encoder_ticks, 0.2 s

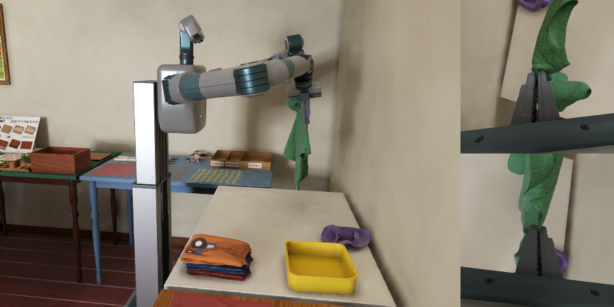R joints 100 46 -86 111 -76 69 -26, 591 -115 1256, 14 46 -87, 99 0 16, 3. L joints 104 27 -77 106 96 -98 13, 584 67 1324, 21 -8 -97, -91 -39 -16, 4. Torso joints 863. Base. Camera 480 -1741 1472, -12 97 -22, 99 13 2
3183,2573,1068,3316,1182,2831,1747,3,3234,2353,1173,3252,3144,928,2193,4,863,0,0,2048

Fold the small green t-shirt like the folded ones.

3235,2551,1055,3324,1165,2898,1789,0,3226,2353,1178,3261,3140,930,2109,3,863,0,0,2048
